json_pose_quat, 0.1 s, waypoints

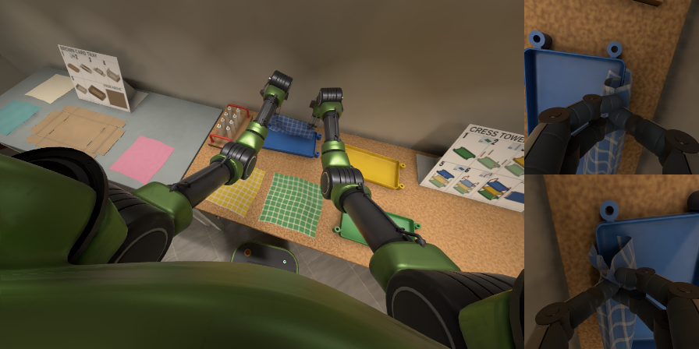R 783 -87 99, 3 10 -99, -100 2 -3, 0, tips 0 -2 143, 12 11 143, -12 6 146. L 782 103 126, 3 8 -100, 100 2 3, 0, tips 0 6 140, 12 2 141, -12 6 144. Base. Camera 99 14 774, 45 10 -89, 22 -97 0
{"right": {"position": [0.783, -0.087, 0.099], "rotation": [0.048, -0.699, 0.713, 0.026], "gripper": 0.000, "thumb": [0.000, -0.002, 0.143], "index": [0.012, 0.011, 0.143], "middle": [-0.012, 0.006, 0.146]}, "left": {"position": [0.782, 0.103, 0.126], "rotation": [0.018, -0.700, -0.713, -0.041], "gripper": 0.000, "thumb": [0.000, 0.006, 0.140], "index": [0.012, 0.002, 0.141], "middle": [-0.012, 0.006, 0.144]}, "base": [0.000, 0.000, 0.000]}

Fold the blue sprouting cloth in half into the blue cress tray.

{"right": {"position": [0.768, -0.087, 0.093], "rotation": [0.058, -0.702, 0.710, 0.015], "thumb": [0.000, 0.025, 0.124], "index": [0.012, -0.003, 0.136], "middle": [-0.012, -0.020, 0.131]}, "left": {"position": [0.766, 0.104, 0.116], "rotation": [0.017, -0.699, -0.713, -0.045], "thumb": [0.000, -0.012, 0.130], "index": [0.012, 0.013, 0.135], "middle": [-0.012, 0.024, 0.132]}, "base": [0.000, 0.000, 0.001]}
